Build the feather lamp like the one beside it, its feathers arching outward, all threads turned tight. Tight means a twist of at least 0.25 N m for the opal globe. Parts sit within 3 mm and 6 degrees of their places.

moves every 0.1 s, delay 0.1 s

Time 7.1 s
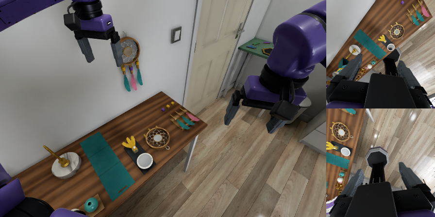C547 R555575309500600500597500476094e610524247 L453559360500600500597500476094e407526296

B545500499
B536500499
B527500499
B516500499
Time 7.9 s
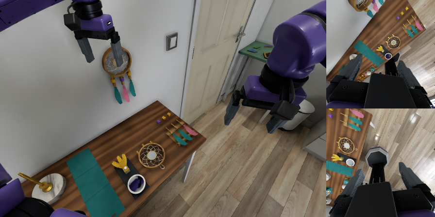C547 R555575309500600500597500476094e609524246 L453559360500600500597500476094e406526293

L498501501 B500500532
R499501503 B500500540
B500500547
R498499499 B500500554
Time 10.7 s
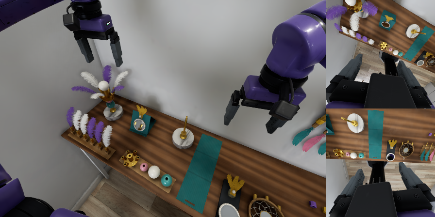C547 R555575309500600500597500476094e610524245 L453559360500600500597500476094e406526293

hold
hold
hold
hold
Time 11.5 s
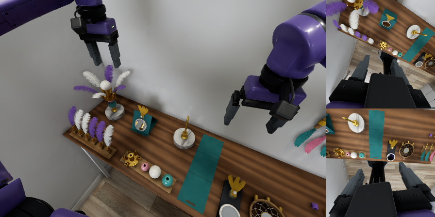C546 R555575309500600500597500476094e610524245 L457564360499600497599500484049e409526295

L539556506492477500500e523508523
L542561506491475500500e526511526
L544563506490473499500e528515527
L545563506490473498500e530517527
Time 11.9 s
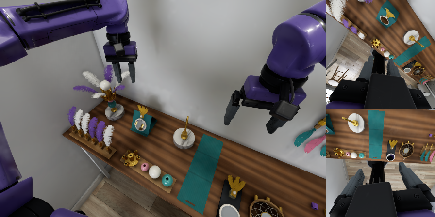C547 R555575309500600500597500476094e609524245 L470585362501599486599501513038e418529303

L546563506491473497500e530520526
L546563506492473496500e529523525
L547563506492473495500e529527524
L547563506492474495500e528531523
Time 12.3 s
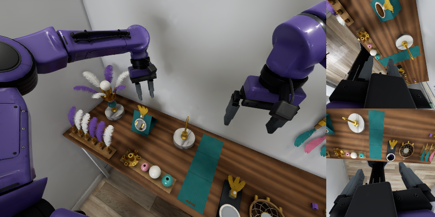C547 R555575309500600500597500476094e609524245 L486607364511597477590501544038e429537313

L547563506492474494500
L547562507493474494500
L548562507494474493500
L548562507495474493500
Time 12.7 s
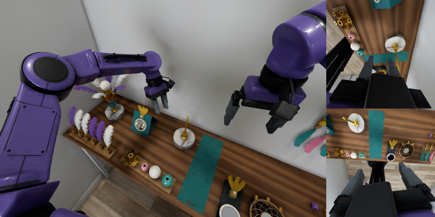C547 R555575309500600500597500476094e609524245 L503629366525593473572501569038e440549320

L547560506495476492500
L544556505496478493500
L536545502498483494500e518534506
L527532500499489496500
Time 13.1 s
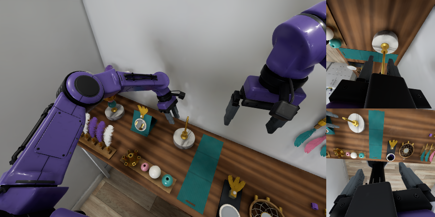C547 R555575309500600500597500476094e609524245 L518649368538589476551501586038e449563323

L515517499500494497500
hold
L502501500
hold
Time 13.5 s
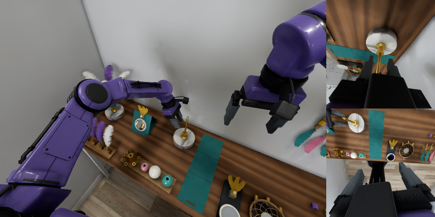C547 R555575309500600500597500476094e609524245 L522653368541588478547500588038e450566323

hold
L507505497
L513510492
L519516489
L520518489
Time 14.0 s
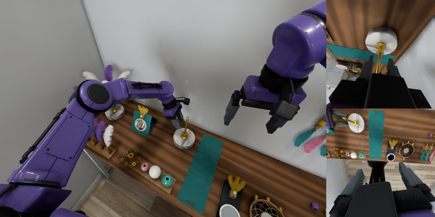C547 R555575309500600500597500476094e609524245 L525655366542588478547500588038e453568323

L519518490
L515515491
L509510494
hold
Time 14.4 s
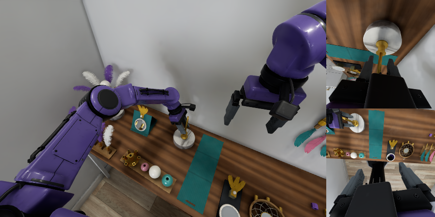C547 R555575309500600500597500476094e609524245 L531661363541588478547500588038e457572323

hold
L500500500
L500500500500500500462
hold
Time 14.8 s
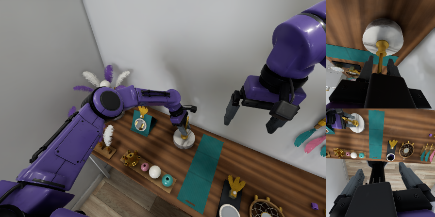C547 R555575309500600500597500476094e609524245 L532662363542588478547500588034e458572323

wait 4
L500499500
L500497500
L500494500
L500492500
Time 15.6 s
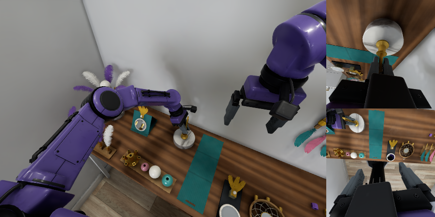C547 R555575309500600500597500476094e609524245 L532662362542588478547500588014e457571322

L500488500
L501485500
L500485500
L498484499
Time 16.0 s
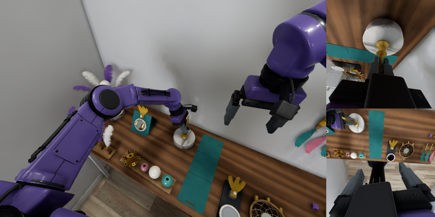C547 R555575309500600500597500476094e609524244 L532660362541588478547500588014e457569322

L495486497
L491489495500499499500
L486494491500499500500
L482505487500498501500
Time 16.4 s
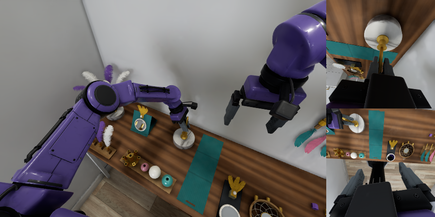C547 R555575309500600500597500476094e609524245 L530655362542588479546499589019e454565323

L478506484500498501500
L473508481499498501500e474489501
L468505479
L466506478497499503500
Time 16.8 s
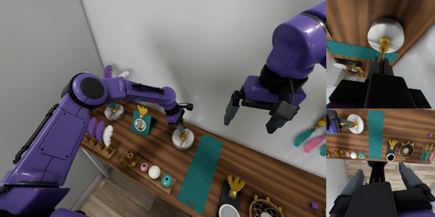C547 R555575309500600500597500476094e608524245 L524654359545588482543497590015e444559323

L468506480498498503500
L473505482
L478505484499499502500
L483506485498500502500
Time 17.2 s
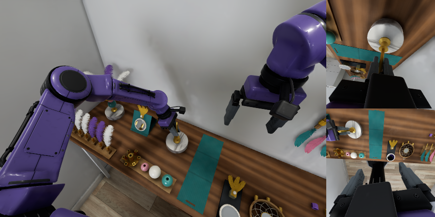C547 R555575309500600500597500476094e609524245 L516654353544588483540497591015e438554321

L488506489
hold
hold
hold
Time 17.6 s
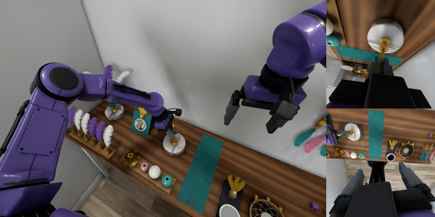C547 R555575309500600500597500476094e609524245 L513654351545588483540497592014e436554321

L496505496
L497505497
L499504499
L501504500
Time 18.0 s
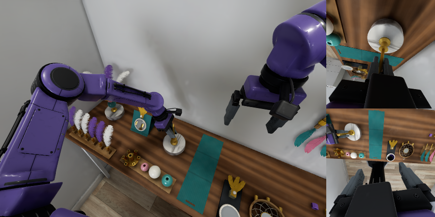C547 R555575309500600500597500476094e609524245 L514654352544588482540499592014e437554321

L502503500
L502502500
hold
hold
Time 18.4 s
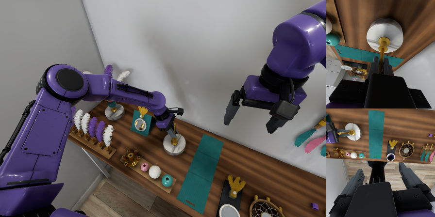C547 R555575309500600500597500476094e609524245 L515655352543588481540500592014e439555321

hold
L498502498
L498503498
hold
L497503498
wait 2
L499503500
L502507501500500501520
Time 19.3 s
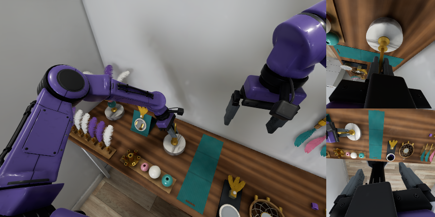C547 R555575309500600500597500476094e609524245 L515655353543588481540500592014e439555322

L502507501
L501505500500500500500
L500502500
L499500501
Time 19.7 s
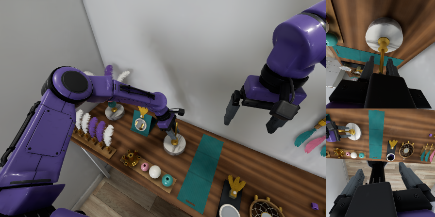C547 R555575309500600500597500476094e609524245 L516657353543588481540500592034e441557322

L492493503
L484485507
L474475511
L468471511500503501500
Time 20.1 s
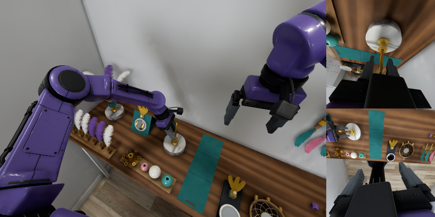C547 R555575309500600500597500476094e609524245 L513654355543588482540500592034e437554321

L468473503501513502500e478488494
L472479491502527504500e486493496
L479489477504542505500e497497499
L484497468505552506534e507498500
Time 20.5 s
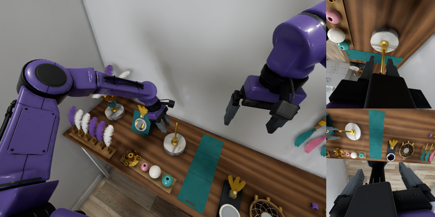C547 R555575309500600500597500476094e610524245 L502645355537590476557499582034e431550319

L490503463506558506500e514498501
L492507462508561505500e517497501
L495509463508561503500e517497501
L497511464509561502500e515497500
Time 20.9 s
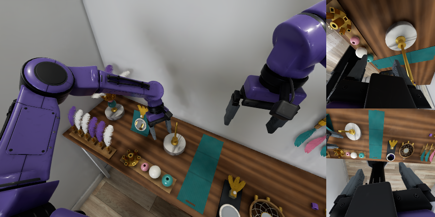C547 R555575309500600500597500476094e609524245 L498646342510594467596499527068e435549319

L499512465509560500500e513498500
L501513466509560498500e510498500
L503514467508560496500e508499500
L505515468507560495500e506502501
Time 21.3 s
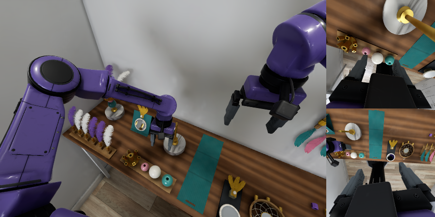C547 R555575309500600500597500476094e609524245 L498650330489597479589500455068e439548320

L506517469506560494500e503508503
L507517469505560493500e500512504
L509518469503560492500e498515505
L510520468501559491500e498519506
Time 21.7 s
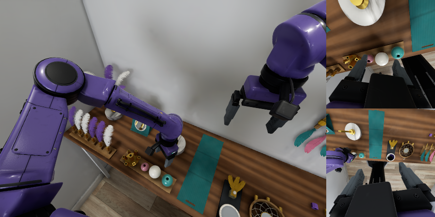C547 R555575309500600500597500476094e609524245 L500656319487599496535500406068e440552321

L511521470500557491500e499522506
L510523471499553492500e499525506
L508522478498542494500e500524505
L506519485498529496500e500521504
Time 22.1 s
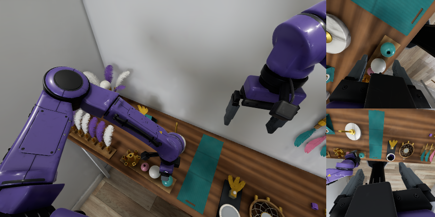C547 R555575309500600500597500476094e609524245 L504664309497600501468500405068e440560323

L503512492499516497500
L501506496
hold
hold
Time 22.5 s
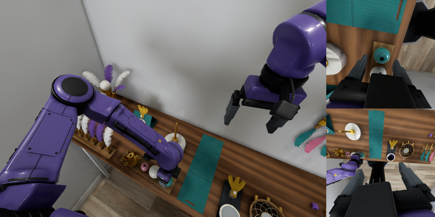C547 R555575309500600500597500476094e609524245 L505668306500600500450500414068e440563323

L500500500
L500502500
L500508499
L500516498
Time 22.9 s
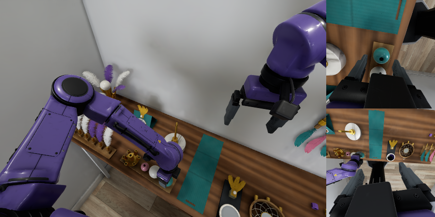C547 R555575309500600500597500476094e609524245 L505668306500600500450500413068e440564323

L500524498
L499527499
L499526500e507519501
L500521500e504517501
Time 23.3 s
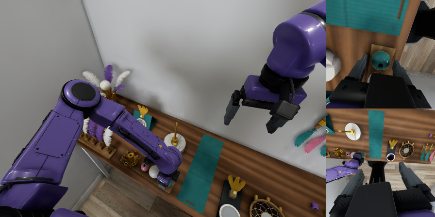C547 R555575309500600500597500476094e609524245 L505677305500600500450500413068e443569324

L500513500
hold
hold
hold
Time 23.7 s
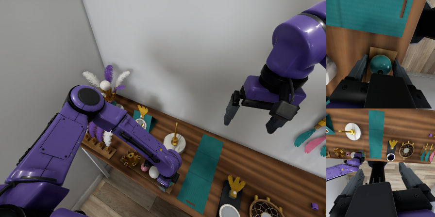C547 R555575309500600500597500476094e609524245 L505681305500600500450500413068e443572324

L500499500500500500479
hold
hold
hold
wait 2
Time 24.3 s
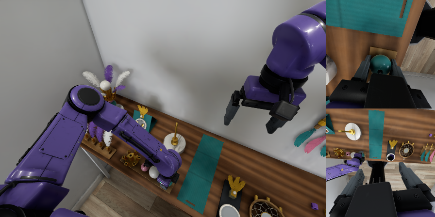C547 R555575309500600500597500476094e609524245 L505681305500600500450500413051e443572324

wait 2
L500497500
L500492500
L500487500
L500481500
L500468501e491479498
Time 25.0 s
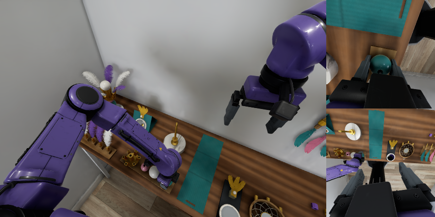C547 R555575309500600500597500476094e609524245 L505678305500600500450500413051e443569324

L501454503e487471496
L502441509e483464493
L503435516e481462491
L506435526499499501500e482465490
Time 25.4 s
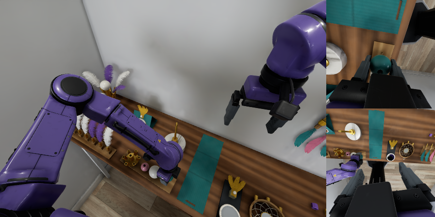C547 R555575309500600500597500476094e609524245 L506661307500600501450501413051e437557322

L508439535e483473491
L511446545e489482493
L512452553500499500500
L513460558
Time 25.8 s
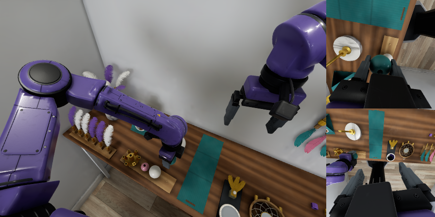C547 R555575309500600500597500476094e609524245 L508641320500600500451499413051e432550319

L514466562501498500500e509498500
L514472564
L514479562500498500500
L511489551
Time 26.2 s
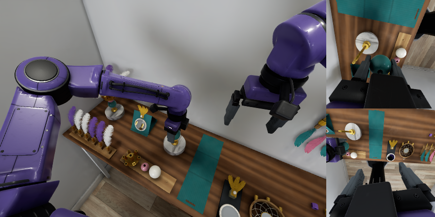C547 R555575309500600500597500476094e609524245 L513628342499600500452499412051e437549320

L508499537
L505503521
hold
L500501502
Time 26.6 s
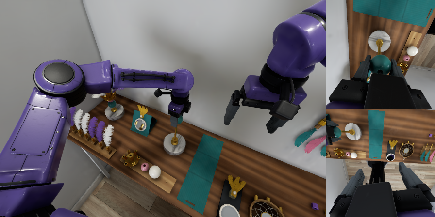C547 R555575309500600500597500476094e609524245 L516627354499600499453499412051e442552321

hold
hold
L500504500
L500508500e498506502
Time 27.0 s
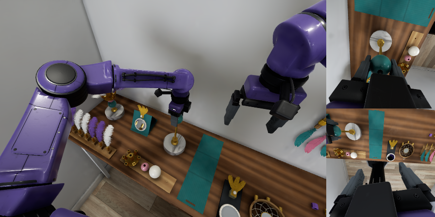C547 R555575309500600500597500476094e609524245 L516628354500600500453500412051e442552321

L499512499e498509503
L499513499501499500500
L499516500502499501500
L499518501503500504500
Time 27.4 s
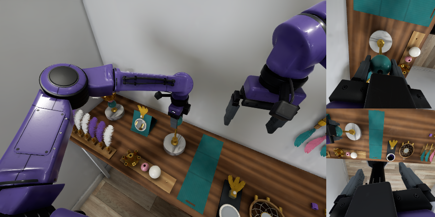C547 R555575309500600500597500476094e609524245 L516632354499600500454500411051e442555322

L499521501505500509500
L498523501507500514500
L498523501509500517500
L497522501510500518500
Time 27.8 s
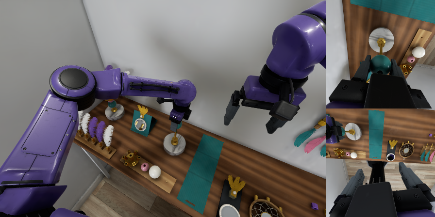C547 R555575309500600500597500476094e609524245 L515640354488599506454500411051e450556321

L497521501510500518500
L497521501510500517500e536511494
L498523501509500515500
L498526501507500513500
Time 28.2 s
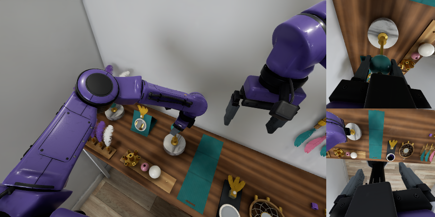C547 R555575309500600500597500476094e609524245 L514647355467593517454500411052e463559319

L498531501504500508500
L499535500
L500534500
L500529500
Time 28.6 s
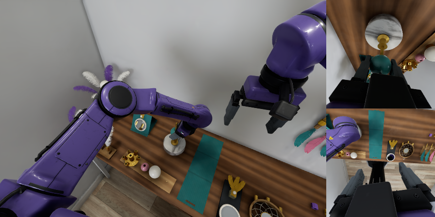C547 R555575309500600500597500476094e609524245 L514658355458588521454500411051e470567318

L500518500e502513500
Le500508501
hold
hold
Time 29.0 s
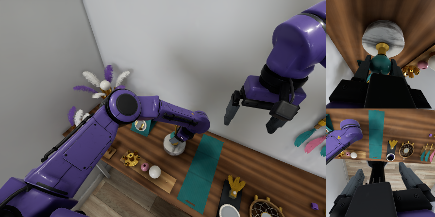C547 R555575309500600500597500476094e609524245 L514665355459588522454500411051e471570318

hold
L500500500500500500514
hold
hold
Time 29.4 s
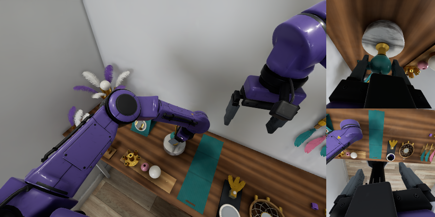C547 R555575309500600500597500476094e609524245 L514665355459588522454500411065e471570318

hold
L501498499
L504490497
L509480495500500500491
L514469492
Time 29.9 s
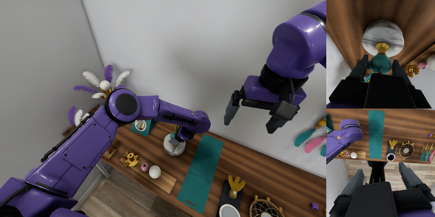C547 R555575309500600500597500476094e609524245 L515662354459588522454500411061e471568318

L517462488e504478495
L513464476499500498500e496473497
L504472463497501495500e485469500
L485488451495501491500e466469506
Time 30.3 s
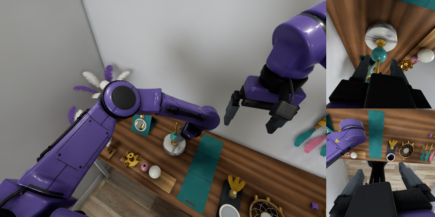C547 R555575309500600500597500476094e609524245 L520650347461590521453500412056e470559317

L468503446493501488500e449475510
L453516448491501485500e434486513
L445523455490501484500e425496512
L440527464490501484500e418506508
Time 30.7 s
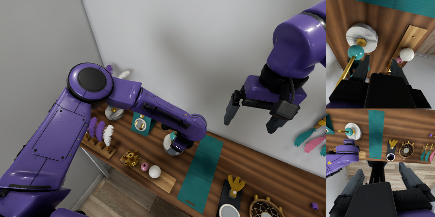C547 R555575309500600500597500476094e609524245 L507653330477596514452501412056e450552321

L437530472490501484500e413514501
L438532481491501485500e413522494
L442532488492501487500e420526487
L456531494494501491500
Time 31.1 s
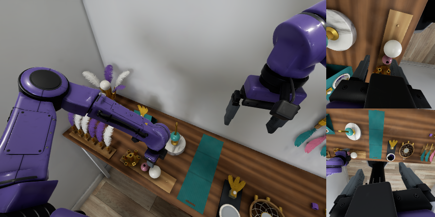C547 R555575309500600500597500476094e609524245 L485663322495600504451501413056e420559319

L471527497496501495500
L487517499
hold
L500502500500500500500
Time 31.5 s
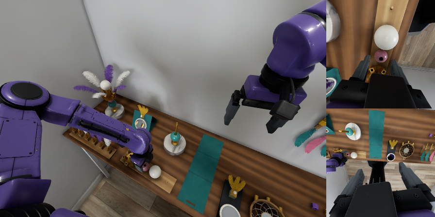C547 R555575309500600500597500476094e609524245 L478670321500600500450500414056e412563317

L500500500
hold
hold
hold
